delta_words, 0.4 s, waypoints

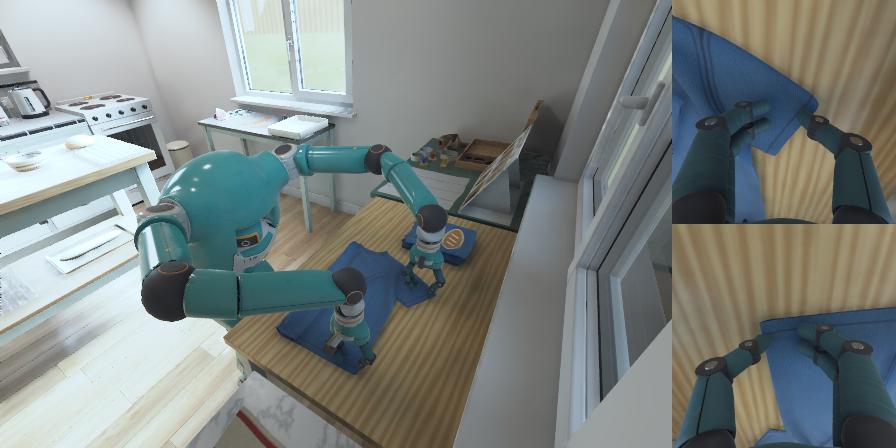R 4 662 424, 0 100 0, -82 0 57, 30, tips 0 -24 145, 12 23 146, -12 23 147. L 218 660 642, 0 100 0, 82 0 -57, 29, tips 0 24 146, 12 -23 146, -12 -22 146. Base. Camera 687, -3 56 83, 100 5 0

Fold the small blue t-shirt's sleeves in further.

R down 7 away 1 open 1t500500500i500500500m500500500 L down 7 away 1 open 1t500500500i500500500m500500500 B500500500
